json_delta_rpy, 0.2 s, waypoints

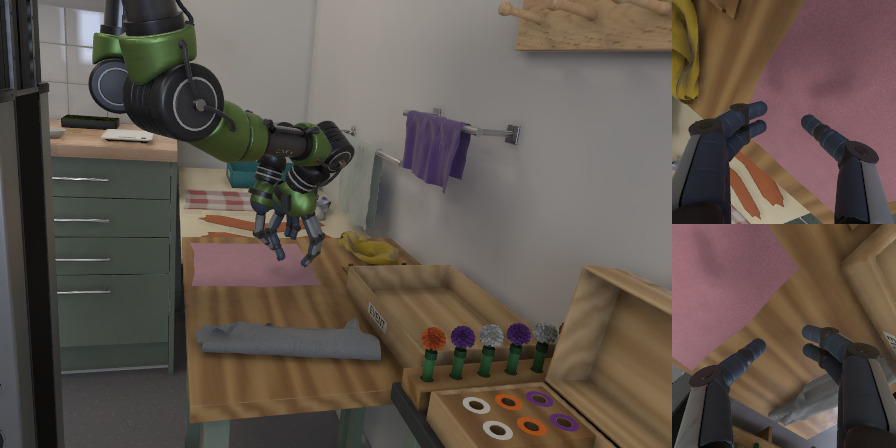R 388 80 87, 8 -1 -100, 82 -56 7, 40, tips 0 -29 146, 12 28 147, -12 28 147. L 388 265 60, 34 16 -93, -80 -47 -37, 38, tips 0 28 145, 12 -27 147, -12 -27 146. Camera 199 -919 455, 25 93 -28, 97 -23 10

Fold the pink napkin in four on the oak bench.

{"right": {"position": {"x": -16.9, "y": 19.6, "z": -8.6}, "rotation": {"roll": -0.1, "pitch": 0.6, "yaw": 8.5}, "grip": 0.33, "thumb": {"thumb_x": 0.0, "thumb_y": -0.6, "thumb_z": 0.0}, "index": {"index_x": 0.0, "index_y": 0.9, "index_z": 0.0}, "middle": {"middle_x": 0.0, "middle_y": 0.6, "middle_z": 0.0}}, "left": {"position": {"x": -6.3, "y": 21.5, "z": -3.8}, "rotation": {"roll": 1.7, "pitch": 2.7, "yaw": -5.5}, "thumb": {"thumb_x": 0.0, "thumb_y": -0.5, "thumb_z": -0.4}, "index": {"index_x": 0.0, "index_y": -0.9, "index_z": 0.2}, "middle": {"middle_x": 0.0, "middle_y": 0.3, "middle_z": -0.1}}}
